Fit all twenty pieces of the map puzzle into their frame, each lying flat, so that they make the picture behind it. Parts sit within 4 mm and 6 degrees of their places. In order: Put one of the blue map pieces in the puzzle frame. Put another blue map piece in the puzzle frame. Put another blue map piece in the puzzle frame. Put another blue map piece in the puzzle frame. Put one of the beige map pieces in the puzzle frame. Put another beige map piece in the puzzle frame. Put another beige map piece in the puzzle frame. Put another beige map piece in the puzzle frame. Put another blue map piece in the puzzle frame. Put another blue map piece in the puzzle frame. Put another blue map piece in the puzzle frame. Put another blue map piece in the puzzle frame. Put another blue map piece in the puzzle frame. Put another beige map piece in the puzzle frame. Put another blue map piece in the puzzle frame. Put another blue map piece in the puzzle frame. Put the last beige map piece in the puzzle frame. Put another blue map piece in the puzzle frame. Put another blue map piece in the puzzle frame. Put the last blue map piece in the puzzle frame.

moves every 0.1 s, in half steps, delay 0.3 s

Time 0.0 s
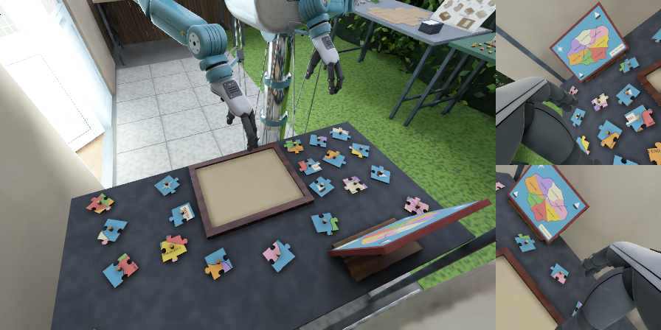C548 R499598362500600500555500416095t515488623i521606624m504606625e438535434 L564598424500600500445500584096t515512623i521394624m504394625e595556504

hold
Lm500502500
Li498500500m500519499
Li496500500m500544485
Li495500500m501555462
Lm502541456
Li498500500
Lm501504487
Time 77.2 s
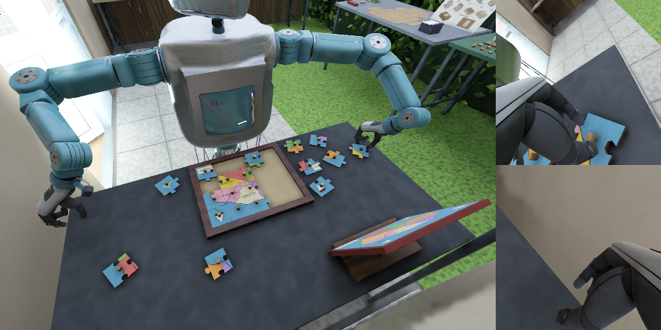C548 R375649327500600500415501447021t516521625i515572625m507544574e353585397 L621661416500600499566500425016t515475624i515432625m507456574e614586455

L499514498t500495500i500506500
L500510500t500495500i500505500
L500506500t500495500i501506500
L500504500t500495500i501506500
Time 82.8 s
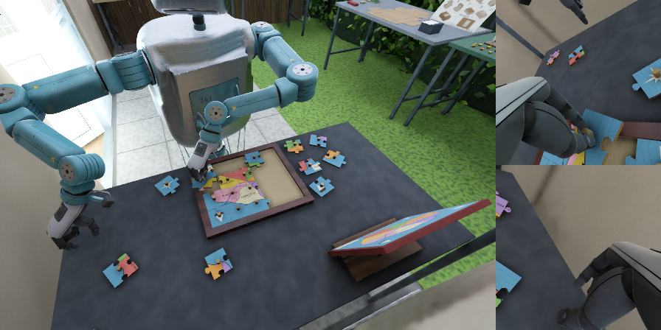C548 R395649309500600500433500426021t516521625i515572625m507544574e353585365 L466649366500600500541500591001t516466625i516443626m507456569e542590418

B486480543
B490486529
B495493514
hold
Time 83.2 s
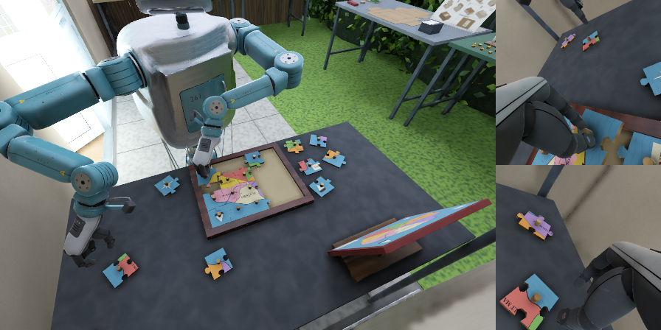C548 R408649301500600500446500416021t516521625i515572625m507544574e356585352 L468649369500600500526500597001t516466625i516443626m507456569e536590431

hold
hold
hold
hold
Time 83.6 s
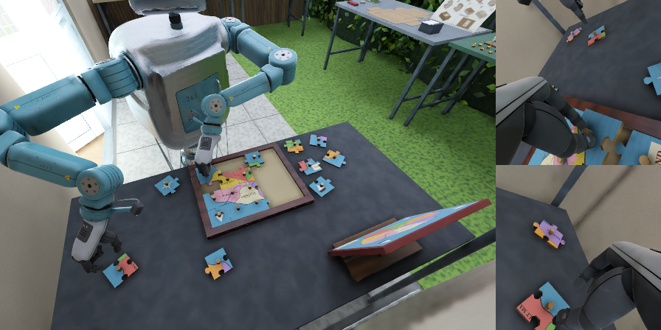C548 R413649299500600500451500413021t516521625i515572625m507544574e358585347 L469649370500600500520500598001t516466625i516443626m507456569e534590436

hold
R499512498t499504499i500498500 L500520496499498498500e496528500
R499528494t500504499i501499500 L498538492497496499500e490554503
R498546492t500506499i501497500m500500498 L499546494e489564506
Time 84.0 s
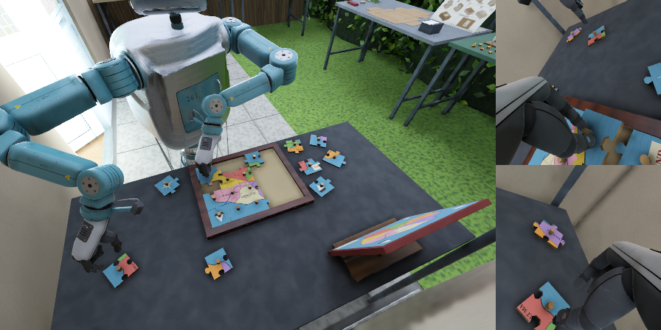C548 R413649299500600500451500413021t516521625i515572625m507544574e358585347 L469649370500600500520500598001t516466625i516443626m507456569e534590436

R497554495t500502500i500497500m499500500 L501538497e491556509
R499546498t500502500 L500524500499500498500e494536506
R500530500500500500500t500499500i499500500
R500514500t500501500i500499500
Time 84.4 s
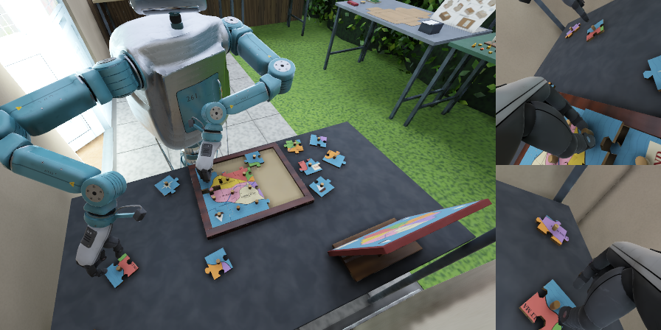C548 R412656298500600500451500413016t515525624i516570625m507544573e359585346 L468656369501600499519501598001t516466625i516443626m507456569e532598437

Rt500503500i500497500m500500498 L500500500
Rt499500500i500499500m500500501
Rt500503500i500497500m500500499
Rt500498500i500501500m500500502
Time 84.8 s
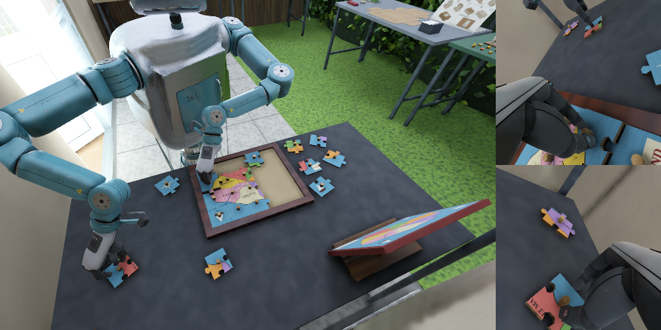C548 R412661298500600500451500413014t515527624i515568625m506543573e361585345 L468658369501600498519502598001t516466625i516443626m507456569e531603437

R500502500t500504500i500496500
R500508500i500496500 L499500498e498510501
R500512500 L501502497e497516504
R502512499t500503500i500496500 L501506497e497516504
R500510500t500503500i500496500 L502508499e497516504
R500510500t500503500i500496500 L500512500e496518505
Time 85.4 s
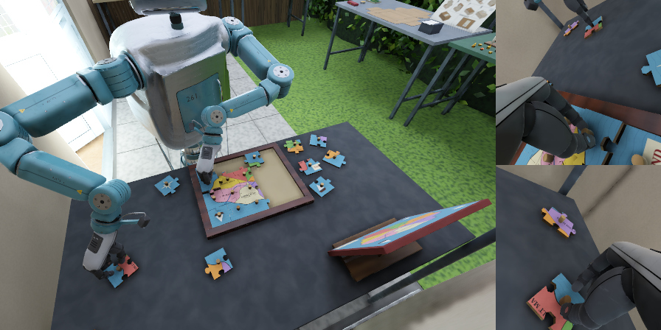C548 R412662298500600500451500413008t515530624i516565625m506543574e362585345 L468658369501600498519501598001t516466625i516443626m507456569e531603438

R500508500t500503500i500495500 L500512500500498500500e496518505
R500506500t500503500i500495500 L500512500500496500500e494522506
Rt500503500i501495500 L500508500e496518505
Rt500501499i501497499m500500499
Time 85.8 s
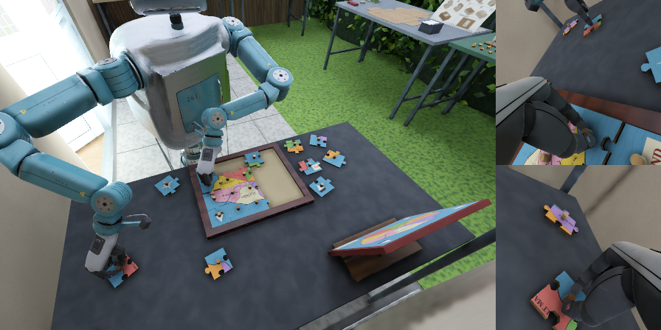C548 R412664298500600500451500413002t515534624i516560625m506543574e363585344 L469660369501600498518501598001t516466625i516443626m507456569e530608439

Rt500503499i501496498m500500497
Rt500505499i500495498
Rm500500497
R500494500m500500497 Lt500496499i501504499
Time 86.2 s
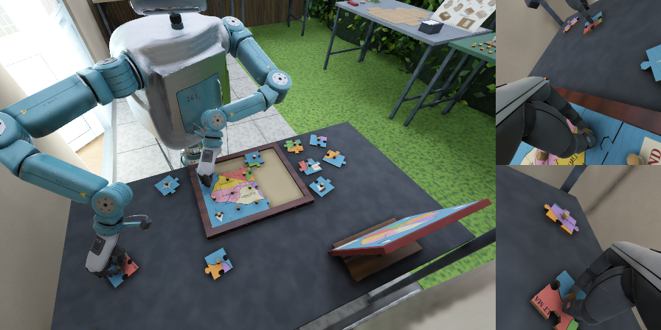C548 R412665298500600500451500413001t515534624i516558626m506543574e363586344 L468661369501600498517501599001t516466625i516443626m507456569e530610439

R503474501500496500500 Lt500499500i500501500
R512452505500486500500 Lt500501500i500499500
R526436515500462500500 Lt500502500i500499500
R544438526500442500500 L500502500t500502500i500498500
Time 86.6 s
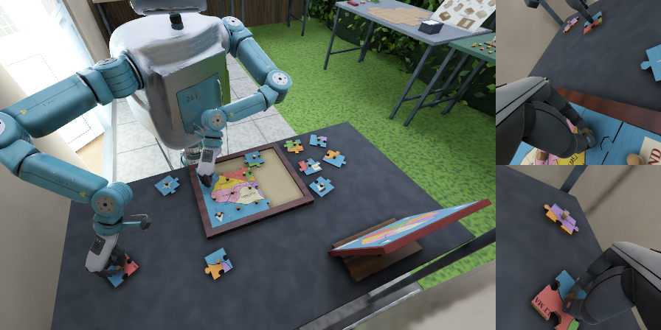C548 R413663298500600500452500412001t515535625i516558625m506544570e362586344 L469661369501600498517501599002t516466625i516442626m507456569e530610439

R552462533500428500500 Lt500503500i499497500
R554486537500424500500 L500496500t500506499i499493499m500500501
R555498538502422499500 L504478500500498500500t500508499i499490499m500501503e500506504
R554500541502422499500 L519462506500492500500t500505499i500492499m500501504e508508511
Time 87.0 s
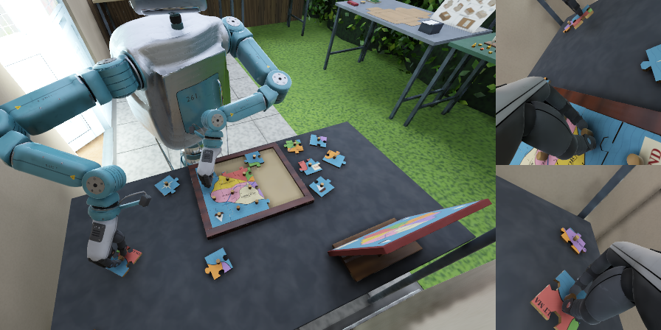C548 R421651302500600500487500401001t515535625i516558625m506544569e356586349 L469661369501600498517501599005t515468625i516440626m507456569e530610439

R555500543500422500500 L552456515500478500500i500496500
R554502546500422500500 L586462524500464500500m500500502
R554502548500422500500 L610478531501452502500m500500502
R553500551502424499500 L619494535501448502500
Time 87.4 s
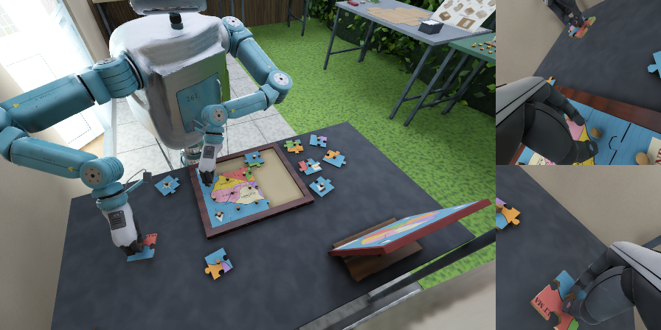C548 R432651311500600500542500409001t515535625i516558625m506544569e353586352 L473655370501600498510502600016t515475624i515431625m507457572e532611442

R554500553502424499500 L623500533502448499500
R552500554500422500500 L623502533502448499500e541496555
R551500556500422500500 L623500533500448500500e539494554
R552500558500422500500 L624500535500448500500e533494553
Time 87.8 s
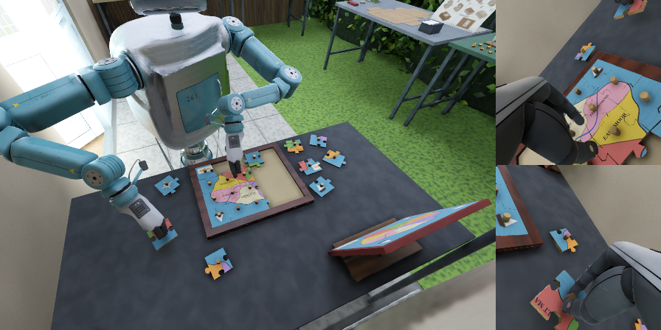C548 R442651320500600500580501440001t515535625i516558625m506544569e354586351 L494652376501600499479501598016t515475624i515431626m507457574e540611450

R551500561500422500500 L624500535500446500500e527496549
R551500565500422500500 L624500535500446500500e522496545
R551500568502422499500 L621500534500448500500e518494542
R551500568502422499500 L621502534503448501500e515494535
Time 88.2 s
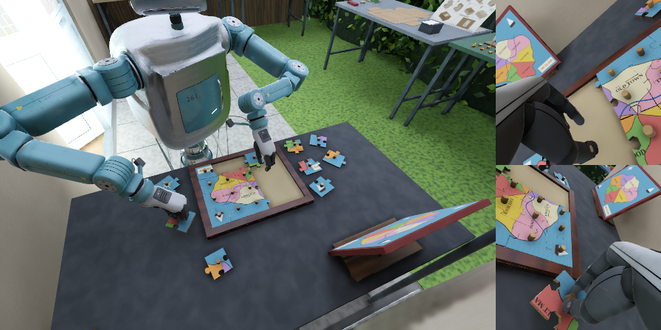C548 R453651331499600500600501491001t515535625i516558625m506544569e360585346 L520652382501600499444501583016t515475624i515431626m507457574e549610461

R550500571500422500500 L621502534500448500500e514494529
R550500575500422500500 L613510532500452500500e511498524
R551500577500422500500 L590526524500462500500e502506517
R549500578500422500500 L560542518500474500500e496512509
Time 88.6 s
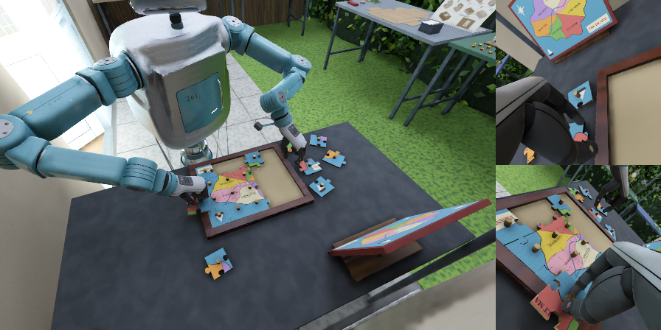C548 R464651345500600500589500546001t515535625i516558625m506544569e374583337 L546652389500600500417500556016t515475624i515431626m507457574e553609470

R548500581502422499500 L531542511499486498500
R548500583502422499500e626504497 L512532505
R547500586500422500500t502505498m500500499e632500508 L503516501
R548500588499424498500
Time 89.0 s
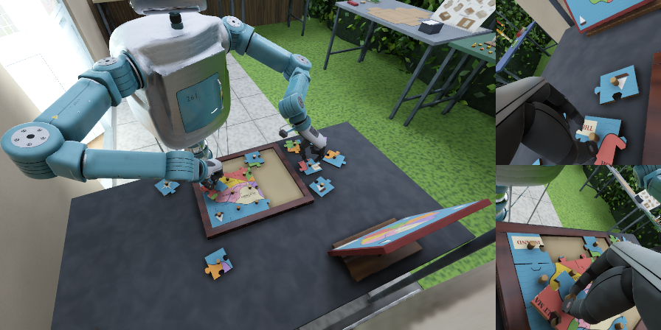C548 R475651361500600500550501586001t515535625i516558625m506544569e395584331 L563658394499600500406499534016t515475624i515431626m507457574e554610474

R548500592500424500500 L499500498
R545504592500426500500
R539514584500434500500e616514555
R531524565500448500500e590514553
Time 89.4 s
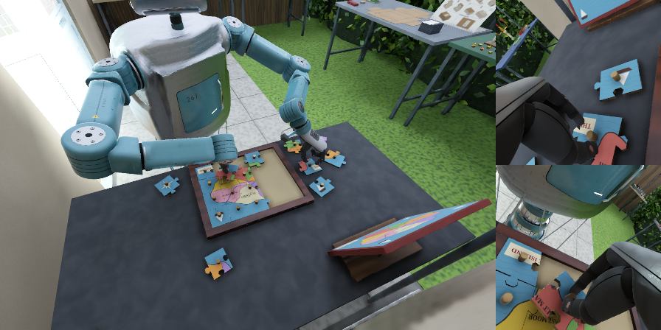C548 R486651379500600500497500600001t516535624i516558625m506544569e422585332 L564661394500600499406500533016t515475624i515431626m507457574e554612475

R517530541500468500500
R508528519499486498500
R503518505t500505499
hold
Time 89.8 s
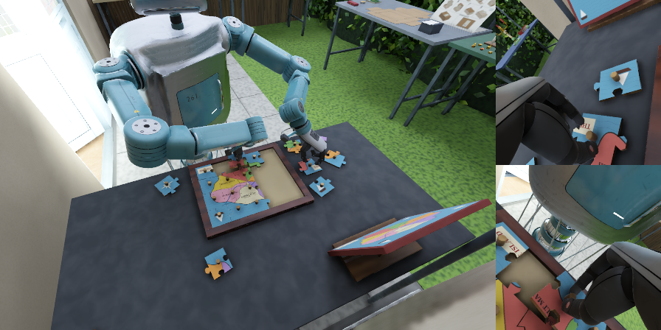C548 R494656395499600500453500588001t516535624i516558625m506544569e449589344 L564661394500600499406500533016t515475624i515431626m507457574e553612475

hold
hold
R499498498502498499500 Lt500497501i500505500
R499500498504492500500 L501504502i500506500
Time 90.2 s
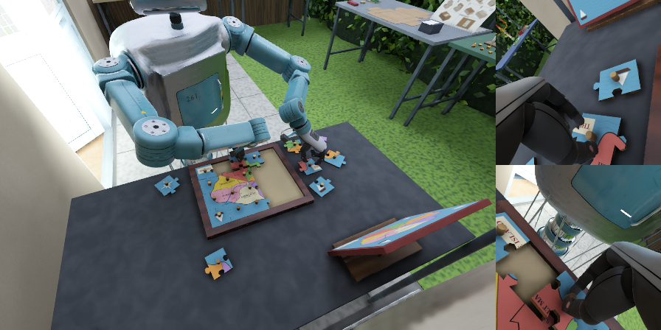C548 R494658396500600500451500587001t516535624i516558625m506544569e450590345 L564661394500600499406500533016t515475624i515431626m507457574e553612475

R499502498505488502500 L503510501t500496500i500506500
R500506500 L503512501t499494500i500506500
R500510500 L500510500503500501500i500506500
R500512500 L499508498t500495500i501506500
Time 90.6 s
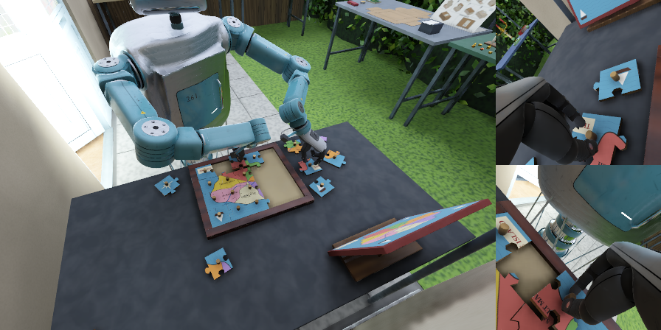C548 R494658396500600502447498585001t516535624i516558625m506544569e450591345 L564662394500600499406500533010t516472625i515437626m507457574e553612475

R499512498 L499508498500500500500t500495500i501507500
R499512498 L500506500t500495500i501507500
R497510499500498500500 Lt500497499i500504498
Lt501496498i501505497m500500498
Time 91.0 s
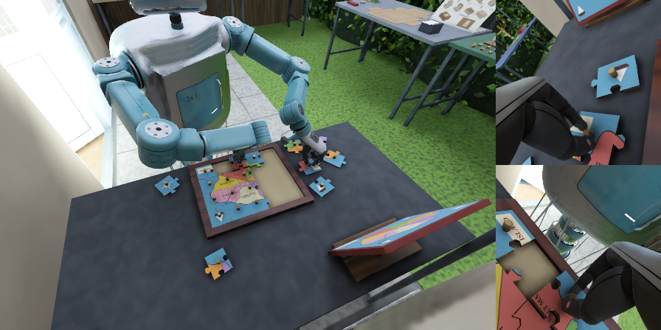C548 R494660396500600502446498584001t516535624i516558625m506544569e451593345 L564664394500600501406500533003t515467625i516442626m507457574e553613474

L500504500m500500497
L500502500m500500497
Lm500500497
Rt499504499i500497499 L500496500
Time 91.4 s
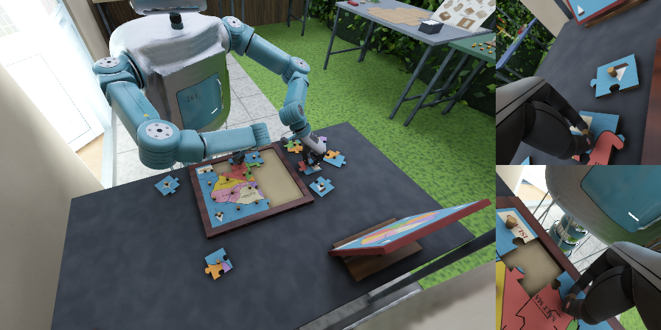C548 R494661396500600502446498584000t516534624i516557625m506544569e451594345 L564665394500600500406500533001t515467625i516444626m507457573e553613475

Rt500501500i500499500 L497480499500502500500
Rt500499500i500501500 L491458500500508500500t500496499i500504499m500499498
Rt500499500i500501500 L472440499500528500500
Rt500498500i500502500 L453434498500550500500
Rt500497500i499503500 L438454495500566500500e518472529
